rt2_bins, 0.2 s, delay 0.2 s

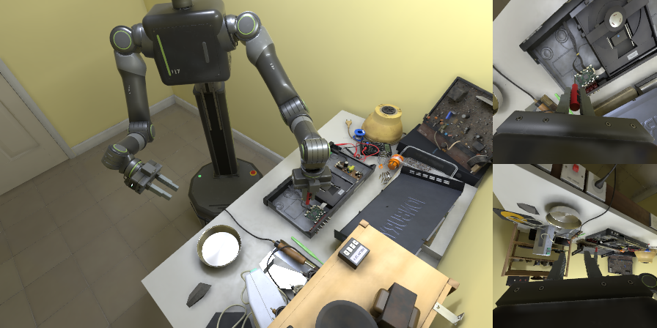R 598 -50 191, 34 79 -51, -94 27 -19, 35. L 601 399 131, -1 0 -100, -5 100 0, 16. Camera 1127 253 846, -70 -6 -72, 0 100 -9

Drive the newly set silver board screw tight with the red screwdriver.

0 128 128 128 128 128 128 174 127 127 128 130 128 40 254
